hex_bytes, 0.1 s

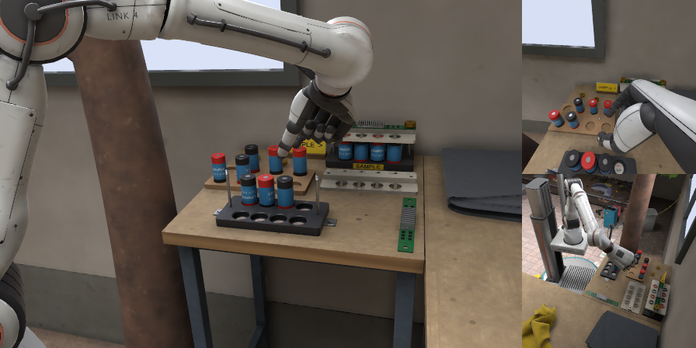R 40 318 884, -47 84 25, 48 2 87, 23, tips 21 35 176, 21 98 178, 9 61 105, -14 57 94, -31 56 84. Base. Camera 438, -3 39 92, 100 7 0

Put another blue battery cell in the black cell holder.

8328E88237B48CD85BD51800800800800800800800800800800800800800800800800800800
